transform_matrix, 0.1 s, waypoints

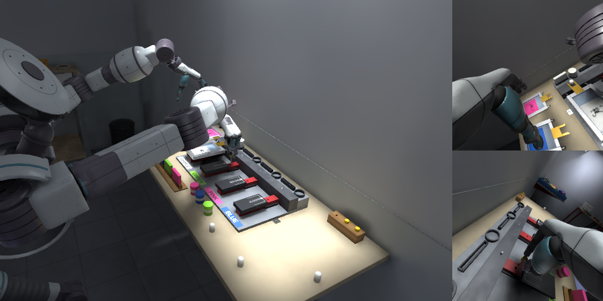R 855 97 964, 1 -5 -100, -2 -100 5, 3, tips 22 41 154, 25 72 155, 9 55 78. L 823 433 1124, 0 0 -100, -100 0 0, 119, tips 22 14 152, 30 -130 154, 6 -130 154. Base. Camera 189 -932 1616, 47 75 -46, 86 -51 4
right matrix: 1.000 -0.021 0.006 0.855 -0.020 -0.999 -0.048 0.097 0.007 0.048 -0.999 0.964; gripper: 0.003; thumb: 0.022 0.041 0.154; index: 0.025 0.072 0.155; middle: 0.009 0.055 0.078
left matrix: -0.001 -1.000 0.005 0.823 -1.000 0.001 0.000 0.433 0.000 -0.005 -1.000 1.124; gripper: 0.119; thumb: 0.022 0.014 0.152; index: 0.030 -0.130 0.154; middle: 0.006 -0.130 0.154
base: 0.000 0.000 0.000

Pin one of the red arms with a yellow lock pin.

right matrix: 1.000 -0.020 0.013 0.855 -0.019 -0.993 -0.118 0.104 0.016 0.118 -0.993 0.958; gripper: 0.000; thumb: 0.022 0.048 0.152; index: 0.025 0.064 0.153
left matrix: 0.000 -1.000 0.000 0.824 -1.000 0.000 0.000 0.433 0.000 0.000 -1.000 1.124
base: 0.001 0.000 0.001
